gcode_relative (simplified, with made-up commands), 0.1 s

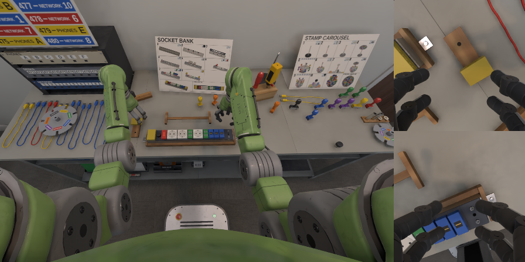R 539 -155 125, 0 0 -100, -38 -92 0, 39, tips 18 -28 147, 18 27 146, -18 27 146, -18 -27 146. L 574 299 110, -1 -1 -100, 58 81 -1, 73, tips 18 45 146, 18 -44 146, -18 -44 146, -18 44 146. Base. Camera 100 -1 790, 49 -1 -87, -2 -100 0

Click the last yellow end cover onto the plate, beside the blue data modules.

T1 G91 G1 X0.0 Y0.0 Z0.0 A0.0 B0.0 C0.0 S38.7
T2 G91 G1 X6.5 Y5.9 Z-13.0 A0.0 B0.0 C7.5 S73.1
